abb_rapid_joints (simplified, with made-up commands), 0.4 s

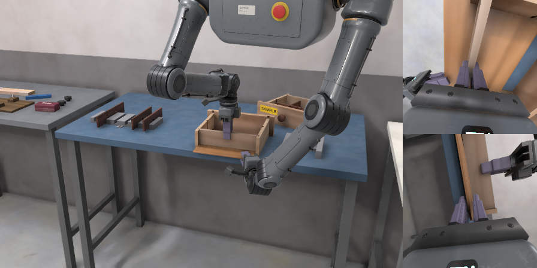R joints -24 -4 -50 49 11 55 78, 141 141 11, 76 65 0, 0 0 100, 18. L joints -44 1 -3 126 4 -82 -77, 183 238 65, 0 -1 -100, 97 24 0, 11. Torso joints 662. Base. Camera -1108 -471 654, 78 50 -37, 54 -84 -1
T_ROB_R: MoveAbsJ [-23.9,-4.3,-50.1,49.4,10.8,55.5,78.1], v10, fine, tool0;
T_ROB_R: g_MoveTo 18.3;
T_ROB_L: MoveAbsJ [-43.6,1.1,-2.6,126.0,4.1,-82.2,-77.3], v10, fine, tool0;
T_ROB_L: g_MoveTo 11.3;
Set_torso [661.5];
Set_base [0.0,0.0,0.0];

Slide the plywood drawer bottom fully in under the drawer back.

T_ROB_R: MoveAbsJ [-24.7,-3.9,-50.2,49.5,10.9,56.4,77.8], v30, fine, tool0;
T_ROB_R: g_MoveTo 20.5;
T_ROB_L: MoveAbsJ [-43.5,2.2,-3.4,125.7,4.6,-82.1,-76.3], v20, fine, tool0;
T_ROB_L: g_MoveTo 0.3;
Set_base [0.0,0.1,0.0];
